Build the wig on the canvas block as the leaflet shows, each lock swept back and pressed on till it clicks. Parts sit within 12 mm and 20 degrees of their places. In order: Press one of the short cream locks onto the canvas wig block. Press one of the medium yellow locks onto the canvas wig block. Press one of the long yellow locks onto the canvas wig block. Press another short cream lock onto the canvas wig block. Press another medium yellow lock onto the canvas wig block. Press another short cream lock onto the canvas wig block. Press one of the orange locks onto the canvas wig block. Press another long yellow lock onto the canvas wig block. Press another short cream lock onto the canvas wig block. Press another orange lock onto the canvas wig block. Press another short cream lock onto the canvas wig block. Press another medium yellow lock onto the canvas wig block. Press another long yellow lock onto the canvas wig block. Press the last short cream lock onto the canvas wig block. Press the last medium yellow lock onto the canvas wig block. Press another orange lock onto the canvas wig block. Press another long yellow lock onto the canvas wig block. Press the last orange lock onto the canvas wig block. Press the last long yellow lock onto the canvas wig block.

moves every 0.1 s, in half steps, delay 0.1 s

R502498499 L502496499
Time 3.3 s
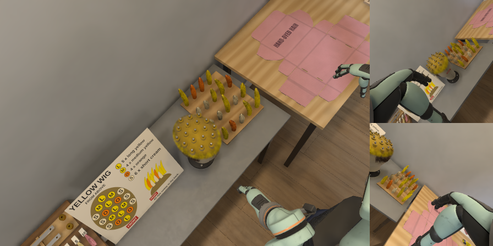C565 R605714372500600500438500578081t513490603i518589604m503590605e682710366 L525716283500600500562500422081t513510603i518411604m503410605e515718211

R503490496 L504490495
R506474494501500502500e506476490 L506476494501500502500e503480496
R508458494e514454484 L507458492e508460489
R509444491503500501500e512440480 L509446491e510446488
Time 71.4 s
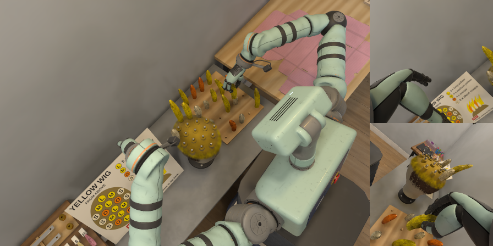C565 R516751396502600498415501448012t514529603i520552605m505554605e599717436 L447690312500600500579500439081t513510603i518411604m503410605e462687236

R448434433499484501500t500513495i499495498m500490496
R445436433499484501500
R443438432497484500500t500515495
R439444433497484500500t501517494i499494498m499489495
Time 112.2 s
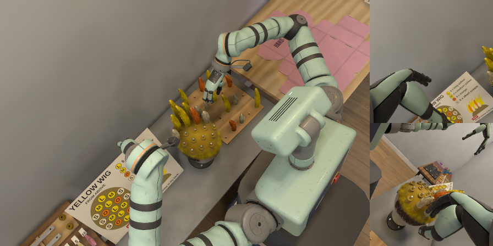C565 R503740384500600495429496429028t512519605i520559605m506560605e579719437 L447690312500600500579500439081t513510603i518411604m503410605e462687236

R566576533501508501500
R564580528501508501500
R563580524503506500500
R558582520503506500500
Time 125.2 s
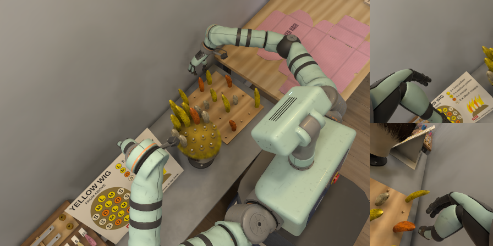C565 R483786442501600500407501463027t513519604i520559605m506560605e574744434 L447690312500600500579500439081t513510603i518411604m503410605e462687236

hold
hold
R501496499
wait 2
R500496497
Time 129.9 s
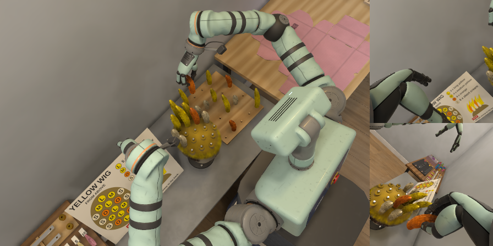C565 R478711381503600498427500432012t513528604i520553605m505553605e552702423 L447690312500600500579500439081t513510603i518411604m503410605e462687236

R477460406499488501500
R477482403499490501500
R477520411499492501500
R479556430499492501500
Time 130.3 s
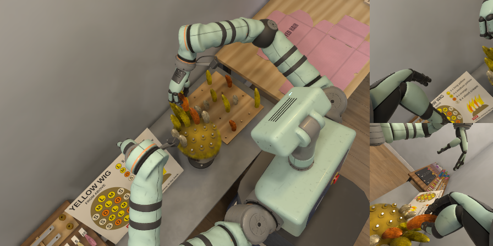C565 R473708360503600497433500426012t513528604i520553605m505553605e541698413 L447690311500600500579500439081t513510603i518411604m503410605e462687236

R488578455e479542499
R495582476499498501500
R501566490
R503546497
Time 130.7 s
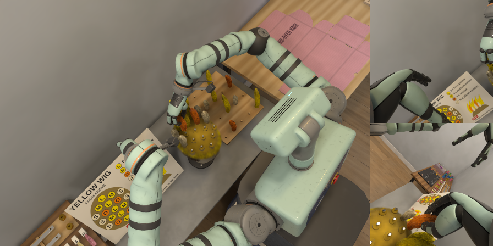C565 R471725353503600497434499424012t513528604i520553605m505553605e538707414 L447690312500600500579500439081t513510603i518411604m503410605e462687236

R504522498
hold
R503498500
hold
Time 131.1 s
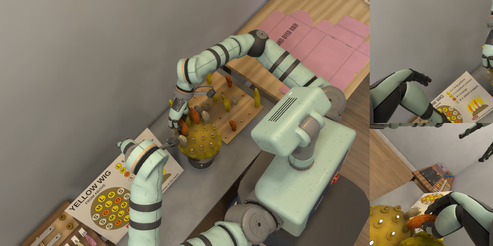C565 R471728353502600497434499424012t513528604i520553605m505553605e538709415 L447690311500600500579500439081t513510603i518411604m503410605e462687236

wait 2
R506496503
hold
R504498501
hold
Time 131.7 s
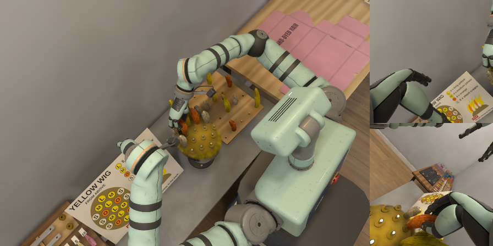C565 R471728353502600497434499424012t513528604i520553605m505553605e538709415 L447690312500600500579500439081t513510603i518411604m503410605e462687236

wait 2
R503500500500502497500
R503504500501506496500
R503508500
R504508501
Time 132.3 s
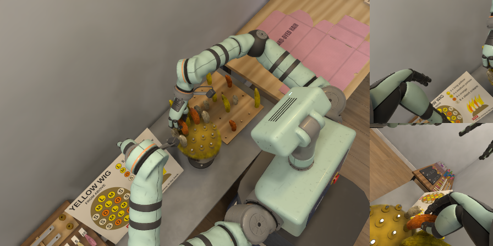C565 R471729353504600497433501426012t513528604i520553605m505553605e538709415 L447690312500600500579500439081t513510603i518411604m503410605e462687236

R504510501
R503510500t503521491m500490496
R503504500
hold
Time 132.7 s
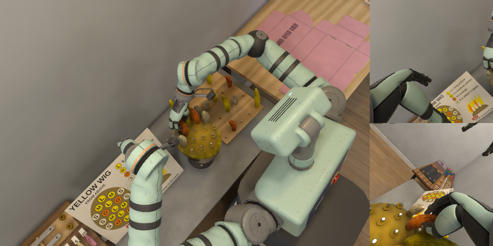C565 R471732353504600497433501426012t513528604i520553605m505553605e538710415 L447690312500600500579500439081t513510603i518411604m503410605e462687236

hold
R503504500t504526488i497485494m500487494
R503514500t504527487m499486494
R504516501t504529486i497484493m499485493
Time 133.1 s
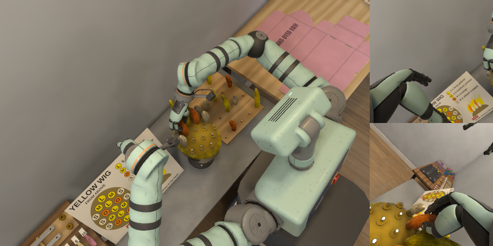C565 R471733353504600497432501426012t513528604i520553605m506553605e538711416 L447690312500600500579500439081t513510603i518411604m503410605e462687236

R504518501501500499500i497484494
R503524500
R504526501
R503526503
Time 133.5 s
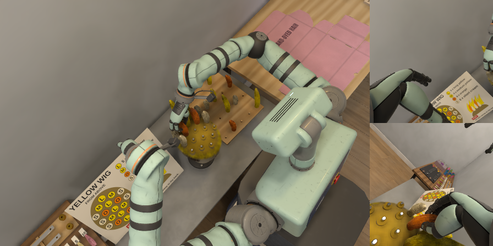C565 R471734353504600497432500426012t512528604i519553605m505554604e538712416 L447689311500600500579500439081t513510603i518411604m503410605e462687236

R503526503
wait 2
R503508503t504527488i499485495m500486494
R503492503t503525489i499486496m500486495
R504490501
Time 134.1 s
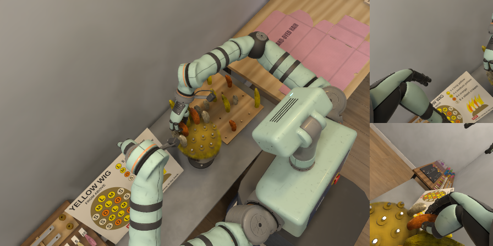C565 R471733353505600498432501426012t513529604i520553605m506554605e538711415 L447690312500600500579500439081t513510603i518411604m503410605e461688236

Rt502523490i498487495m499487494
R506492500
Rt502522491
Rt502517494i498491497m499490496
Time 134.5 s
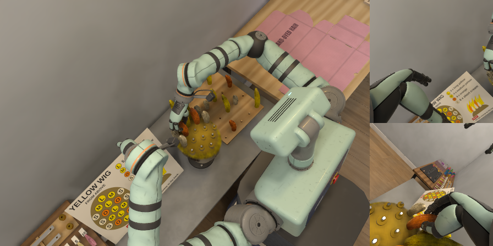C565 R471733353505600498432502426012t513528604i521552605m505554605e538711415 L447690312500600500579500439081t513510603i518411604m503410605e462687236

Rt501506498i499497499m500497499
Rt500499500i500501500m500501500
Ri500501500m501501500
Rt500498500i500502500m500501500
Rt500498500i500502500m500501500
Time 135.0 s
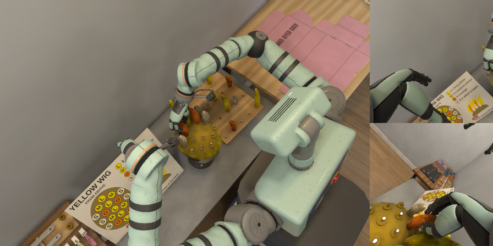C565 R471733353505600498432502426017t513527604i521555605m506557606e538711415 L447689312500600500579500439081t513510603i518411604m503410605e462687236

Rm500501499
hold
R506498500t500497500i500502500m500502499
R514492494m500502500
R527482490t500498500
R545474496
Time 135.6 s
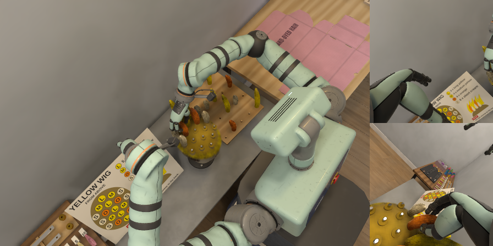C565 R473732352505600498432502426022t513523604i521558605m506559605e539709416 L447690312500600500579500439081t513510603i518411604m503410605e462687236

R561470509t500499500m500499500
R576476534500498500500
R582486559500494500500t500496501i499502500m500501500
R572506578499490499500m500501500
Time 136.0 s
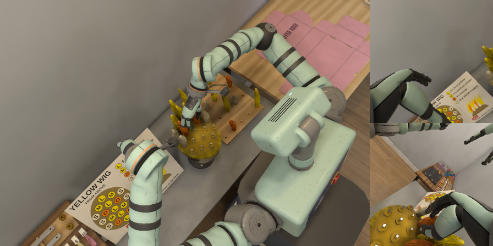C565 R486727357504600498433501426023t513523604i521558605m506559605e552707425 L447690311500600500579500439081t513510603i518411604m503410605e462687236

R559524589500486500500
R542542592500482500500t500499500
R530554590500480500500
R519566587501478501500
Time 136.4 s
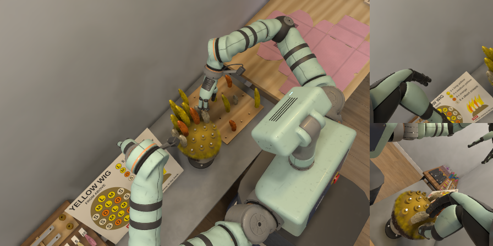C565 R497734376503600498442500419028t513519605i520560605m506560605e566717433 L447690312500600500579500439081t513510603i518411604m503410605e462687236

R509574583503478500500
R500578575503478500500
R493582571501478501500
R489586564503478503500
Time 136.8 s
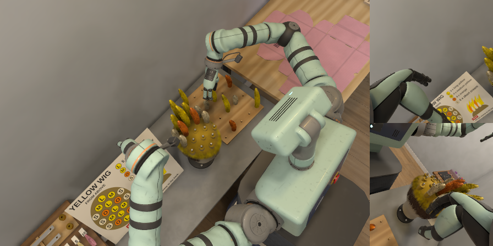C565 R497750394502600499456500410028t513519605i520560605m506560605e571730435 L447689312500600500579500439081t513510603i518411604m503410605e462687236

R484588560503478503500
R480590556501480501500
R478590551501484501500
R478586543503488503500
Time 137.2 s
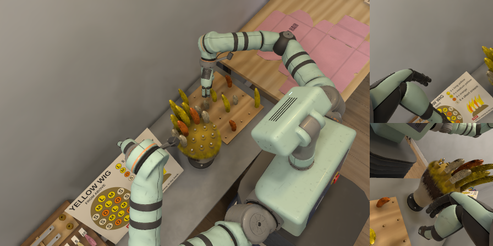C565 R493771407501600499471499404028t513519605i520560605m506560605e567741432 L447690312500600500579500439081t513510603i518411604m503410605e462687236

R480578533503492503500
R485558522
R492540511503498500500
R497518503
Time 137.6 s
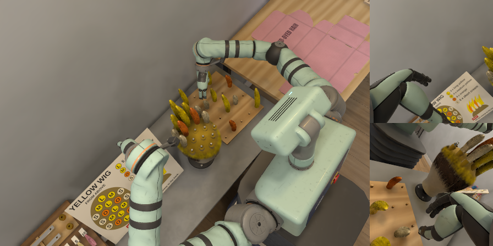C565 R488786414500600499476500403028t513519605i520560605m506560605e563748429 L447690312500600500579500439081t513510603i518411604m503410605e462687236

hold
hold
hold
hold
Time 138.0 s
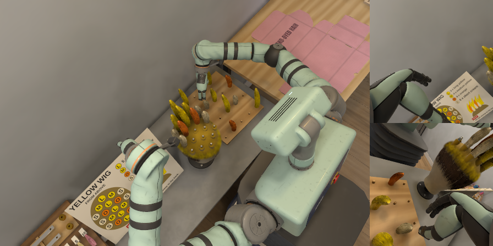C565 R488788414501600500477500403028t513519605i520560605m506560605e562748429 L447690312500600500579500439081t513510603i518411604m503410605e462687236

R501496499
R500496497
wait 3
R503508500
R503522500500502500500
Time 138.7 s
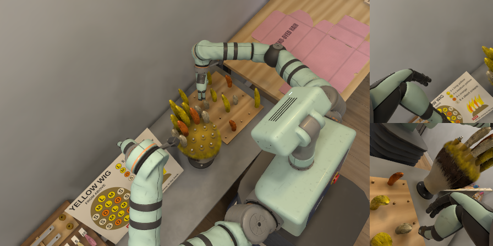C565 R488788414500600500477500403028t513519605i520560605m506560605e562748429 L447690312500600500579500439081t513510603i518411604m503410605e462687236

R504538501500504500500
R504552501500504500500
R504562501500506500500
R506562500t500503500i500497500m500497500
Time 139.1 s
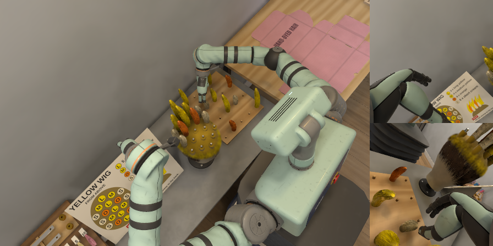C565 R488798414501600500474500403028t513519605i520560605m506560605e563755427 L447690312500600500579500439081t513510603i518411604m503410605e462687236

R507552498501502501500t500505499m500498499
R508536497t501512497i500494499m499494498
R506516497t500503499i500498499m500498499
Rt501508498i500495499m500496499
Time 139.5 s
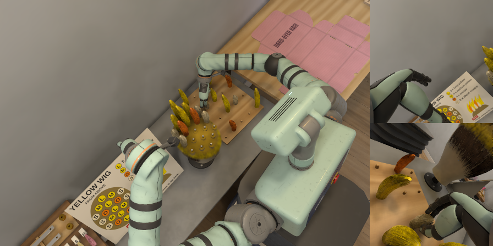C565 R489809414500600500473500404017t513526603i520556605m505556604e564759425 L447690312500600500579500439081t513510603i518411604m503410605e462687236

Rt501511497i499494499m500494499
Rt502516495i499492498m499493498
Rt502518493i499491497m499492497
Rm500491496
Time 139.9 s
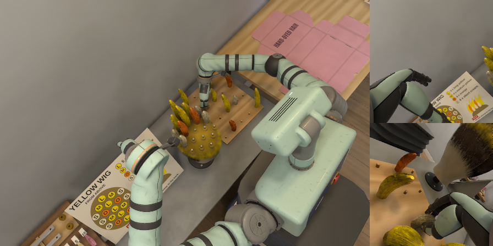C565 R489809414500600501472501404014t513528603i520554605m505554604e564759425 L447690312500600500579500439081t513510603i518411604m503410605e462687236

R504484498t502519493i499490497m500489496
R506466497
R511440491i498490497
R521420481t502519492i498490497m500488495
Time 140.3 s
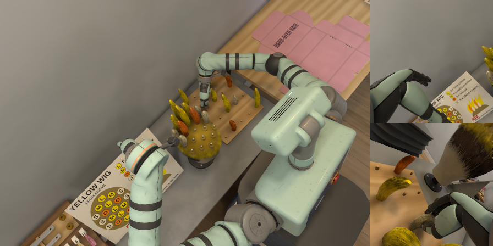C565 R490804414500600501472501404012t513529603i521553605m505555605e566756427 L447690312500600500579500439081t513510603i518411604m503410605e462687236

R530410468500506500500
R536406457497510500500
R538408448497514500500
R541412443499518499500
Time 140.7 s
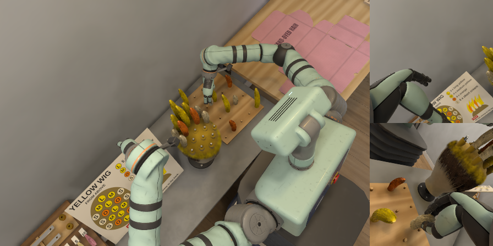C565 R496785406500600501467501406012t513529603i520553605m506555605e574748433 L447689312500600500579500439081t513510603i518411604m503410605e462687236

R538414437497520497500
R534414433496520499500
R528416427497522500500
R522418425497522500500
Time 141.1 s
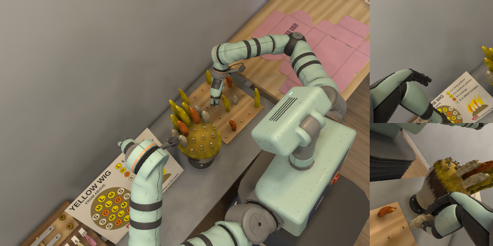C565 R504767393500600500453500412012t513529603i520553605m506555605e580737436 L447690312500600500579500439081t513510603i518411604m503410605e462687236

R515420423497522500500
R507420421496520499500m499487494
R497420419499518499500
R487422421499516499500
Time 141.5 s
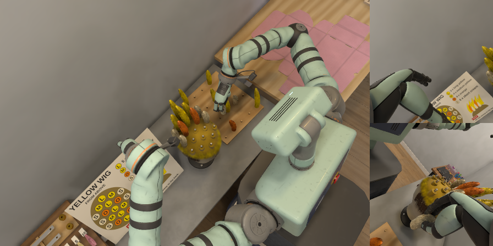C565 R507750376501600499440500420012t513529603i520552605m506555605e574725436 L447689312500600500579500439081t513510603i518411604m503410605e462687236

R476430427497510500500
R469442437
R468468458
R471490478
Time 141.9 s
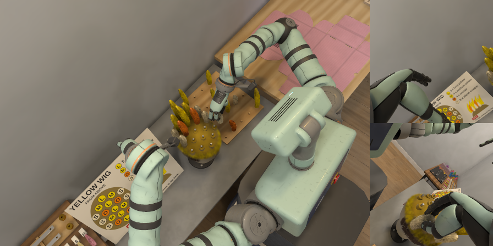C565 R501736361501600499435500424012t513529603i520552605m506555605e560715431 L447690312500600500579500439081t513510603i518411604m503410605e462687236

R484500493
hold
hold
hold
